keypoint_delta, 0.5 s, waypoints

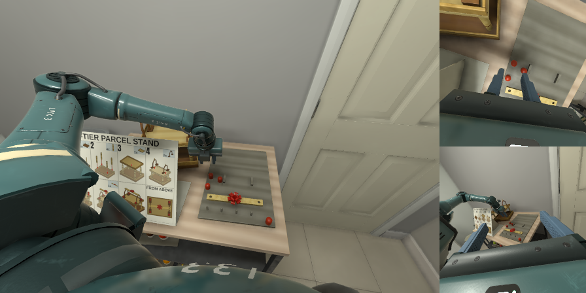R 370 210 43, -49 7 87, 87 12 48, 110. L -46 453 451, 1 96 29, 100 0 -3, 36. Base. Head 34 40. Camera 1410, 0 65 76, 100 0 0

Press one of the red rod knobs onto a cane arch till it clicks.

R500500500 L491554456505502487506502499 B500500500 E499500
